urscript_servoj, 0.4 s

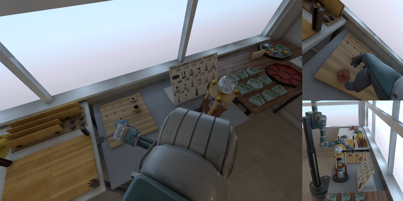R joints -14 13 -2 101 -16 -61 51, 410 -279 74, 0 0 -100, 78 -63 0, 56, tips 15 11 125, 24 82 125, 6 83 126, -10 41 66, -22 39 60. Torso joints 853. Base. Head -61 53. Camera 87 -69 846, 29 -53 -80, -88 -48 0
servoj([-0.2374, 0.2260, -0.0280, 1.7653, -0.2766, -1.0710, 0.8898])
rq_move(105)
set_thumb([0.015, 0.011, 0.125])
set_index([0.024, 0.082, 0.125])
set_middle([0.006, 0.083, 0.126])
set_ring([-0.010, 0.041, 0.066])
set_little([-0.022, 0.039, 0.060])
set_torso([0.853])
set_base([0.000, 0.000, 0.0000])
set_head([-1.0703, 0.9212])

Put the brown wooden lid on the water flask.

servoj([-0.2299, 0.2124, -0.0323, 1.6979, -0.3003, -1.0140, 0.9098])
rq_move(136)
set_thumb([0.015, 0.017, 0.125])
set_index([0.024, 0.075, 0.126])
set_middle([0.006, 0.075, 0.126])
set_little([-0.021, 0.039, 0.059])
set_base([0.000, 0.000, -0.0002])
set_head([-1.0686, 0.9211])
